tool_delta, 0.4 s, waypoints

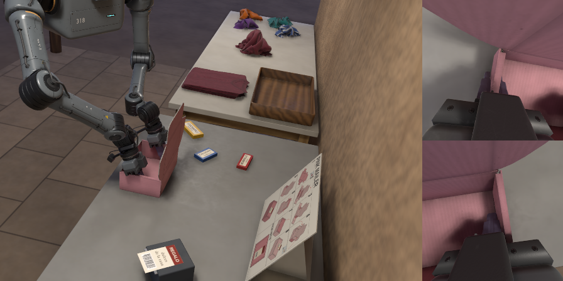R -134 991 1277, 40 90 -18, -18 -12 -98, 0. L -74 991 1489, 37 92 -8, -20 0 -98, 13. Base. Camera 1013, 6 51 86, 99 -12 0

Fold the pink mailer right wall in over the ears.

R508494483505495503505 L499494503500501500517 B500500500
